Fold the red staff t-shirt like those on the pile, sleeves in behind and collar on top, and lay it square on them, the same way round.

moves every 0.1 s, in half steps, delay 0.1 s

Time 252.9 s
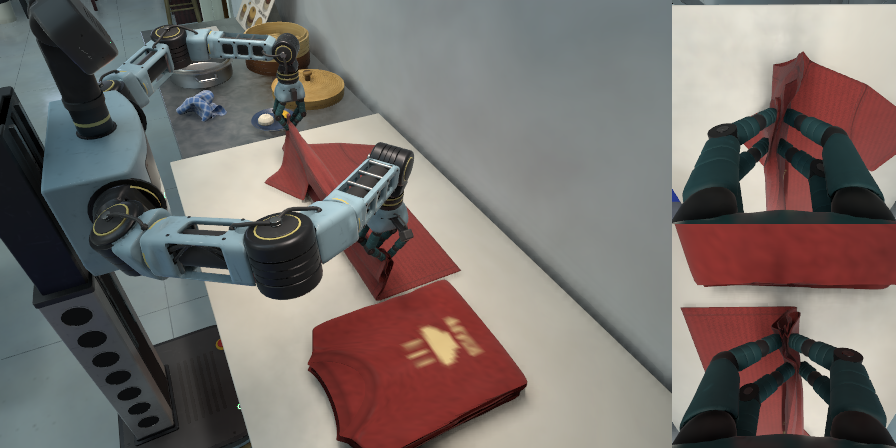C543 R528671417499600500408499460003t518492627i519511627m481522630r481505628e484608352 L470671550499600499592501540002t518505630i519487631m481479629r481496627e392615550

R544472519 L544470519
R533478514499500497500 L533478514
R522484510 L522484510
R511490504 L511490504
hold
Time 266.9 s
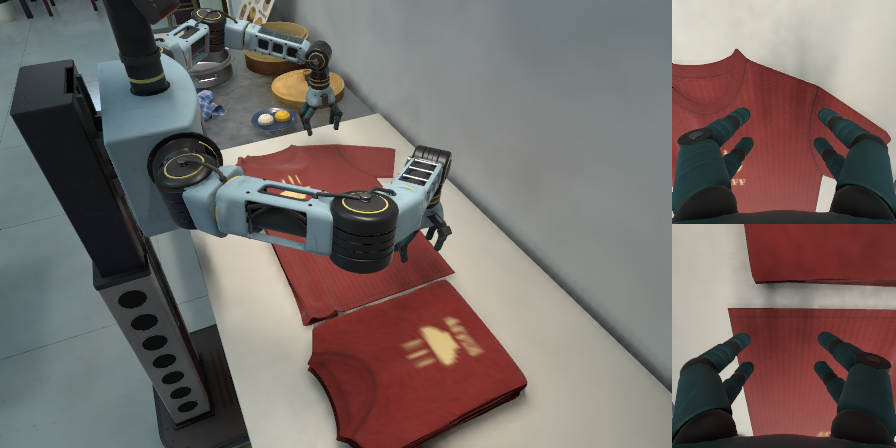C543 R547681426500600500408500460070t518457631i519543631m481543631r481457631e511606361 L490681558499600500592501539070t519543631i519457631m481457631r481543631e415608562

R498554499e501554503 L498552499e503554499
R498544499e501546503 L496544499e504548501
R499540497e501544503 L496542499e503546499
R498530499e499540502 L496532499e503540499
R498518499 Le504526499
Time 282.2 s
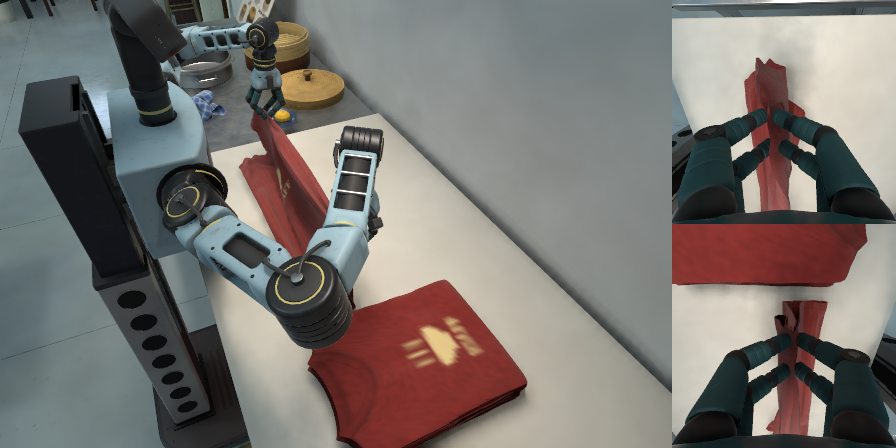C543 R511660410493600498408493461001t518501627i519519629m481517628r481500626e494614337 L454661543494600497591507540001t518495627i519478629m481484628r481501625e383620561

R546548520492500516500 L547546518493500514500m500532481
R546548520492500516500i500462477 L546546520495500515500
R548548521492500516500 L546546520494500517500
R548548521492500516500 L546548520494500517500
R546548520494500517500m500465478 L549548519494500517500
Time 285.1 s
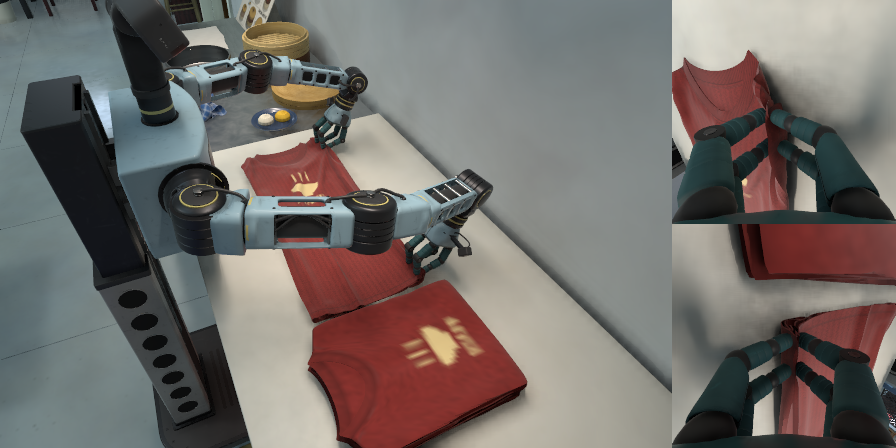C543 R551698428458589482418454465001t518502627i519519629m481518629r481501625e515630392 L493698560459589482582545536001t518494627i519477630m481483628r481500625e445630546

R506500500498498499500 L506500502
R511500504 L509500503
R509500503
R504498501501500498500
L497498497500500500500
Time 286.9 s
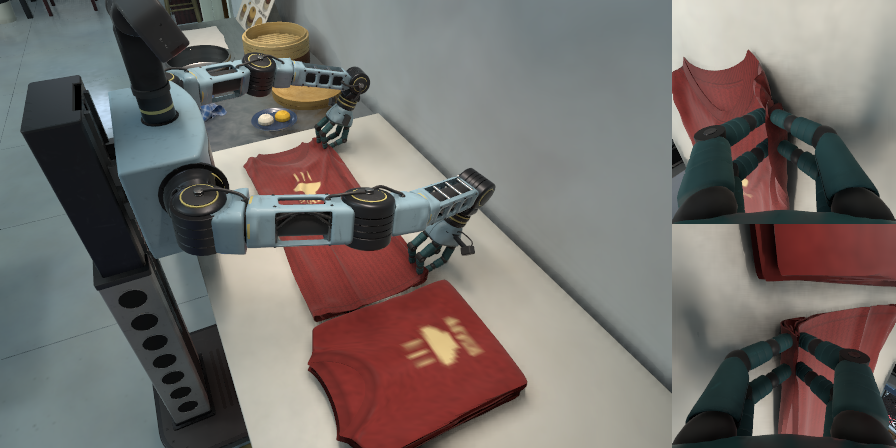C543 R553698428459589482418455464001t518502627i519519629m481518629r481501625e515630394 L495698561459589482582545535001t518494627i519477630m481483628r481500625e448631543

R502496501503500492500t500465504i500515502m500517502r500465506 L502496501503500492500t500538505i500488502m500482503r500534507
R504496501503500491500t500466504i500522502m500522502r500461505 L504494501503500491500t500541503i500481502m500477503r500538506
R505494504505500491500t500472501i500522502m500521502r500468502 L504494501505500491500t500530500i500479502
R506496502505500491500t500488499i500511500m500510500r500486500 L504496501505500491500t500512499i500490500m500490500r500513500
R506496502505500491500i500503500m500503500r500496500 L504496501503500491500t500502500i500497500
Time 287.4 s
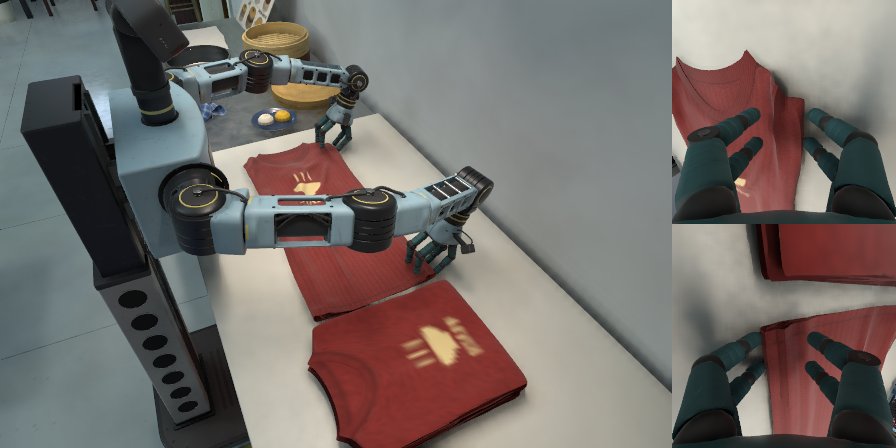C543 R554698429463592483416460464053t518466632i519535631m481535631r481466631e515629392 L496697561463591484584540536055t518536631i519465631m481465631r481534631e445630546

R504496501505500491500t500501500 L504496501503500491500m500499500
R506496502506500489500t500501500 L506494502504500489500
R506494502504500489500 L506494502504500489500
R506494502503500491500 L506494502504498489500
R504496501503500491500 L504496501503500491500
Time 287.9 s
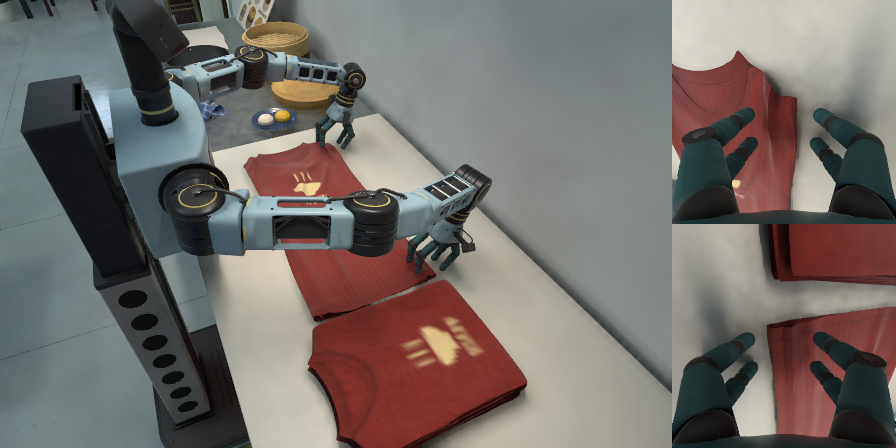C543 R556697430470595487413467462060t518462631i519538631m481538631r481462631e515627388 L498697562470594487587533537060t518538631i519462631m481462631r481538631e442628549

R504498501505500491500 L504496501504500493500
R504498501504500493500 L502496501504500493500
R502496501504500495500 L502496501
L500498500501500496500
hold
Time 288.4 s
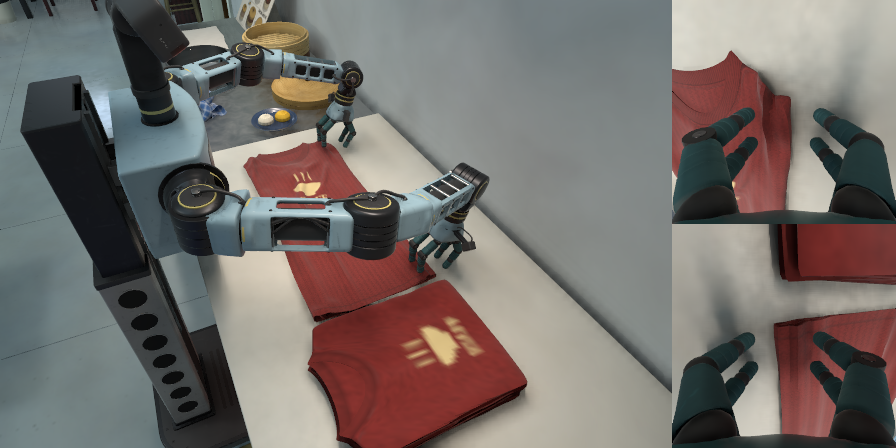C543 R557697430476596489412473461060t518462631i519538631m481538631r481462631e515626385 L499696563475596490588527538060t518538631i519462631m481462631r481538631e439627551

hold
hold
R496490499t500490500i500510500m500510500r500490500 L497490497t500510500i500490500m500490500r500510500
R496480499 L497482497
R491466501500502500500t500492500 L500470494500502500500r500508500
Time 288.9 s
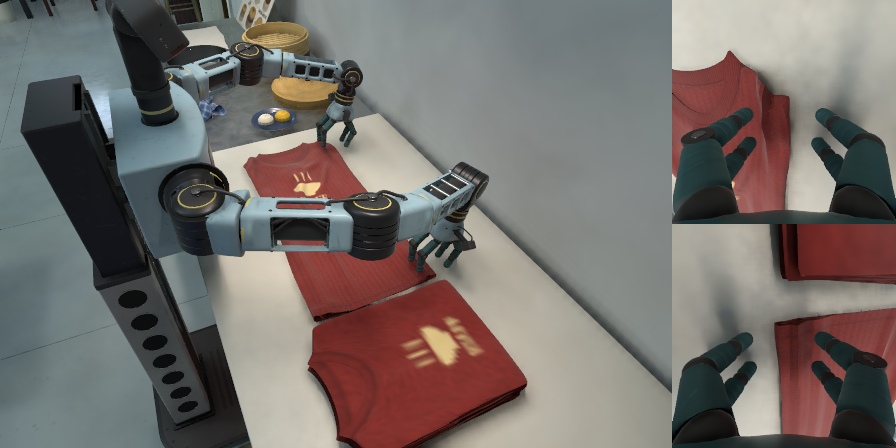C543 R557696430476597490412474461069t518457631i519542631m481542631r481458631e515626385 L499696563476596490589526538070t518543631i519458632m481458631r481543631e439627551

R484456505498506499500 L501462490499506497500
R468446512499518497500e498466480 L503450478499516497500e499490502
R454438516498528495500 L505442468498528495500
R437440523498536493500 L509440456498536495500
R426444530498540495500 L512442447496540492500
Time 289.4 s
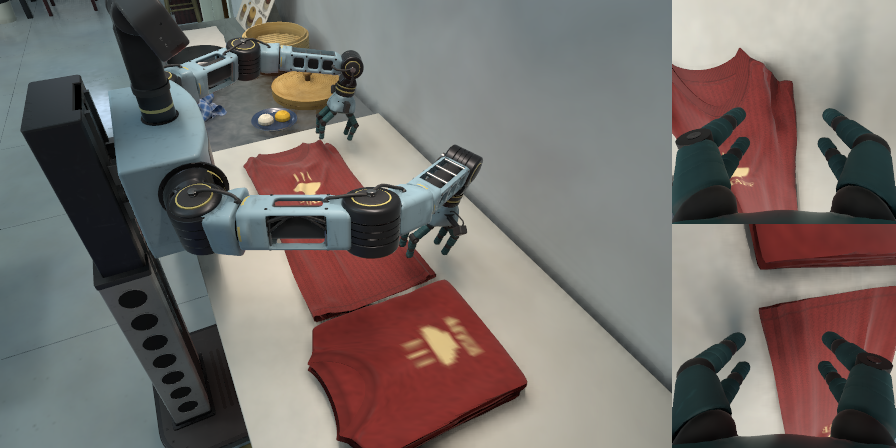C543 R552685433478597491407476472079t518452631i519548631m481548631r481452631e515620381 L500686559477597492593525528080t518548631i519452631m481452631r481548631e438624552

R419452534498544495500 L516450436496542492500e507458492
R414458536498544495500 L518456430496544492500e512460489
R411464537498544495500 L519462426496544492500e517472487
R409470539498544495500 L519466424496542494500
R406476540498544495500 L518474422496542492500
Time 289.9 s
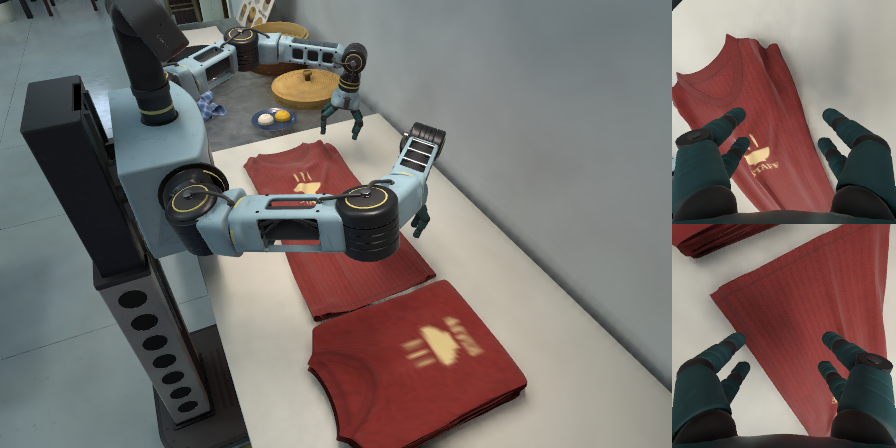C543 R534676441481598496402482503079t518452631i519548631m481548631r481452631e513613373 L505676545481598496598519496080t518548631i519452631m481452631r481548631e438617551

R406482540498544495500 L518478422496542492500
R406486540498544495500 L519484420496544492500
R405488542498544495500 L521486420496544492500
R405492542498544495500e499476527 L521492419496542492500
R405496542498542495500 L519496420496542492500
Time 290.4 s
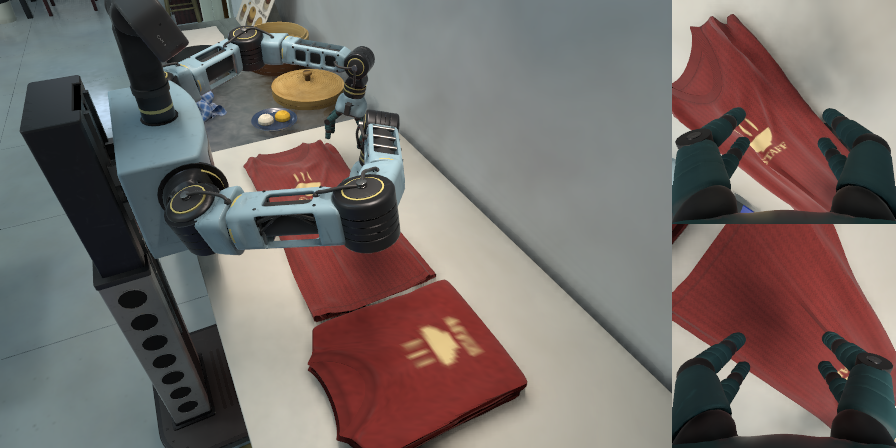C543 R515672450486599499407487535079t518452631i519548631m481548631r481452631e513609374 L509672528485599500592514465080t518548631i519452631m481452631r481548631e443615548

R404502541498542495500 L519500420496542492500
R404504541498544493500 L520504418496544492500
R404510541498544493500 L521510420496544492500
R405514542498544493500 L519516420496542492500
R406520540499544496500 L518524424496542492500
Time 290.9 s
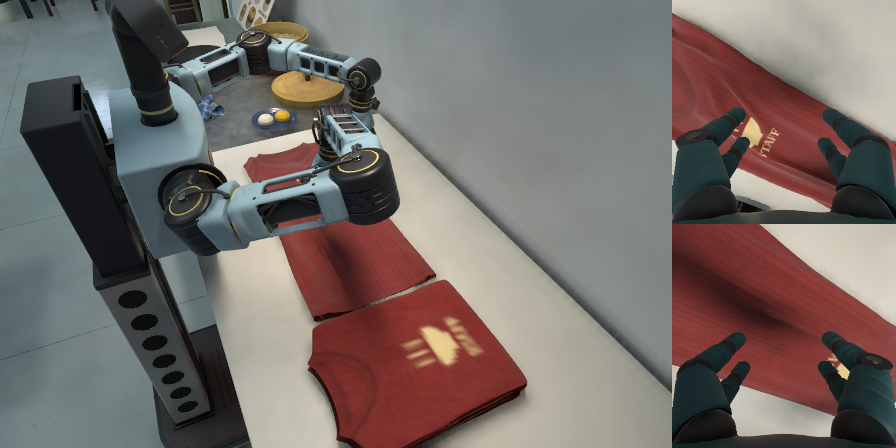C543 R495673459492600500423494563079t518452631i519548631m481548631r481452631e513604383 L514673511491600502577508436080t518548631i519452631m481452631r481548631e449615542

R408524540499542496500e489480576 L519528426494542492500
R414530536499536496500e467440586 L515532437496538492500
R424532531499532496500e411368605 L512534447496534492500
R438536526498530495500e371344612 L509538456496530492500
R455540521498532495500e348366611 L506542464496530492500
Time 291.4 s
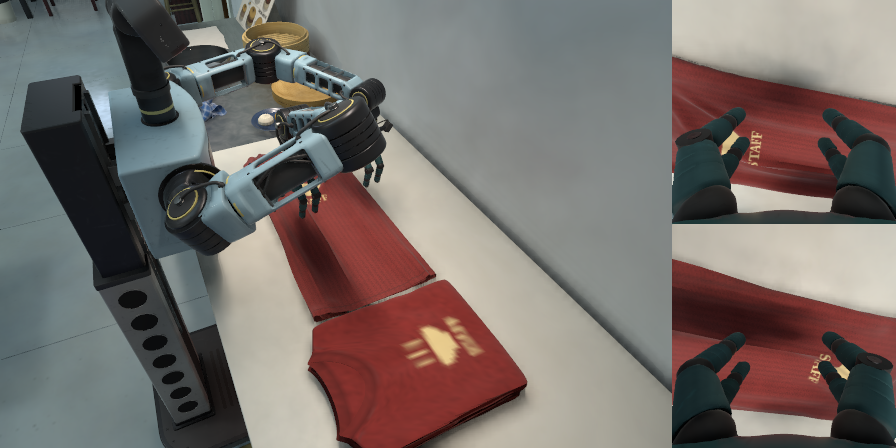C543 R476679466496600500443498582080t518452631i519548631m481548631r481452631e506592401 L519680497496600501556503417080t518548631i519452631m481452631r481548631e455619536

R466546518500532494500e362420601 L503544472498528495500
R478548514502526494500e396462581 L505544480499522496500
R487544508501518496500e433490560 L502538488499514497500
R492534504e466502539 L503528492499508497500
R496522501e484506522 L499518496
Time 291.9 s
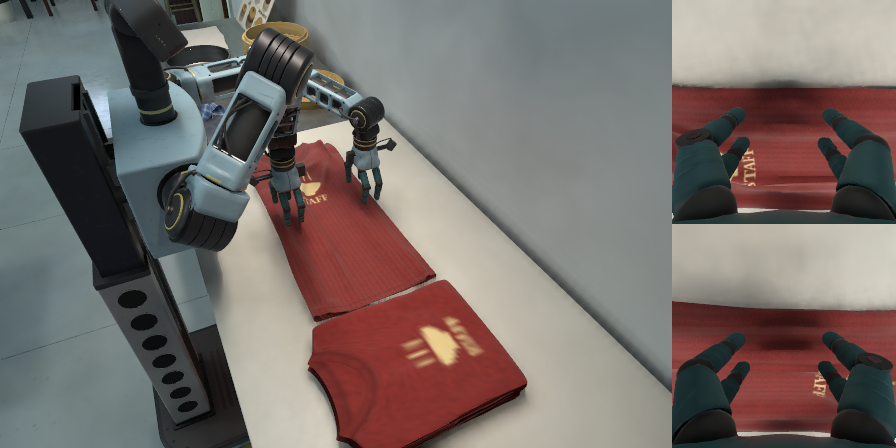C543 R470689470500600499460501592080t518452631i519548631m481548631r481452631e480574422 L520689492499600500541500409080t518548631i519452631m481452631r481548631e457623533

R496512499 L499510497
hold
hold
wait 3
R500500500
L500498500
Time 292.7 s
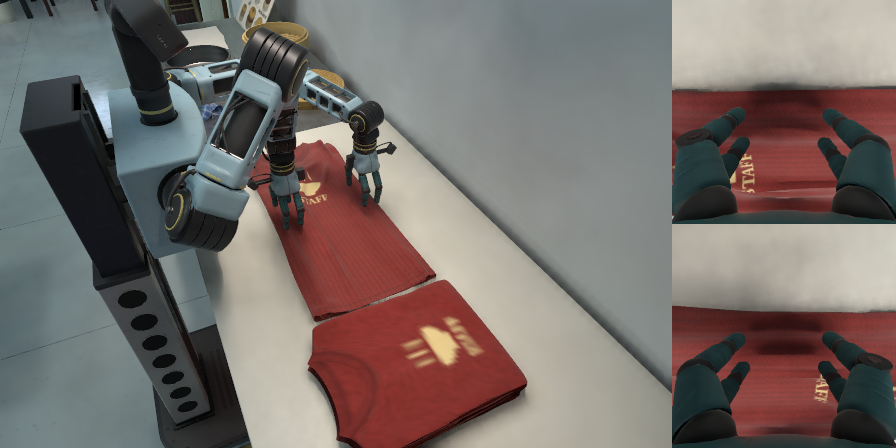C543 R470691470500600500460500592080t518452631i519548631m481548631r481452631e477575425 L520691492499600500540500408080t518548631i519452631m481452631r481548631e457624533

hold
hold
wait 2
R499506497e503508499 L499506497e501502498
R499520497e503522499 L499520497e501516498
R499536497e503540499 L499536497e501534498
